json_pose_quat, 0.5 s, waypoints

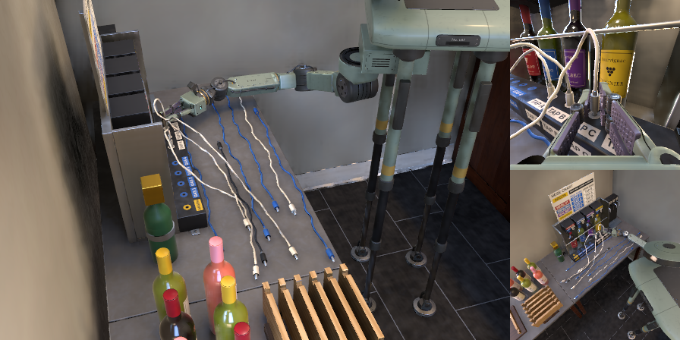R 883 58 879, 63 78 -4, 78 -63 2, 14. Base. Camera 381 1640 1924, 10 -78 -62, -99 -10 -3
{"arm": {"position": [0.883, 0.058, 0.879], "rotation": [0.294, -0.647, -0.317, -0.628], "gripper": 0.014}, "base": [0.000, 0.000, 0.000]}

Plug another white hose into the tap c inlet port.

{"arm": {"position": [0.884, 0.059, 0.850], "rotation": [0.285, -0.659, -0.325, -0.615], "gripper": 0.000}, "base": [0.000, 0.000, -0.001]}
